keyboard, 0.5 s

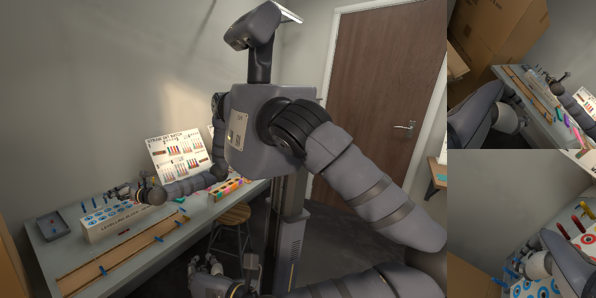R -475 455 739, -93 15 -34, -34 1 94, 0, tips 15 37 124, 16 57 126, 6 44 71, -9 41 64, -21 40 57. L -51 453 424, -18 24 95, 98 -5 20, 6, tips 15 -32 125, 15 -62 125, 7 -44 74, -10 -40 66, -21 -39 59. Base. Camera 603, 0 32 95, 100 -1 0

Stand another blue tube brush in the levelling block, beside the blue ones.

R> z5 thumb 0 -8 1 index -1 8 2
